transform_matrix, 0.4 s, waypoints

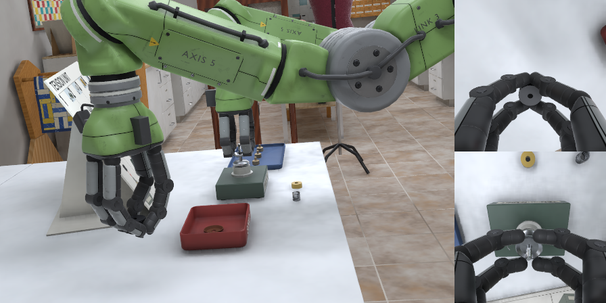R 502 -120 979, -1 0 -100, 0 100 0, 7, tips 19 -13 130, 18 11 130, -18 9 130, -18 -11 130. L 583 317 1017, 0 0 -100, -61 -79 0, 0, tips 19 6 146, 18 -7 146, -18 -6 146, -18 6 146. Base. Camera 356 984 1262, 15 -96 -24, -99 -13 -10
right matrix: -1.000 -0.001 -0.005 0.502 -0.001 1.000 0.001 -0.120 0.005 0.001 -1.000 0.979; gripper: 0.007; thumb: 0.019 -0.013 0.130; index: 0.018 0.011 0.130; middle: -0.018 0.009 0.130; ring: -0.018 -0.011 0.130
left matrix: 0.792 -0.611 -0.001 0.583 -0.611 -0.792 0.000 0.317 -0.001 0.001 -1.000 1.017; gripper: 0.000; thumb: 0.019 0.006 0.146; index: 0.018 -0.007 0.146; middle: -0.018 -0.006 0.146; ring: -0.018 0.006 0.146
base: 0.000 0.000 0.000

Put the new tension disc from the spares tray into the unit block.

right matrix: -1.000 -0.002 -0.001 0.501 -0.002 1.000 -0.005 -0.120 0.001 -0.005 -1.000 0.970; gripper: 0.000; thumb: 0.019 -0.011 0.129; index: 0.018 0.007 0.128; middle: -0.018 0.007 0.129; ring: -0.018 -0.008 0.128
left thumb: 0.018 -0.002 0.143; index: 0.018 0.005 0.141; middle: -0.018 0.006 0.141; ring: -0.018 -0.005 0.140
base: 0.000 0.001 0.000
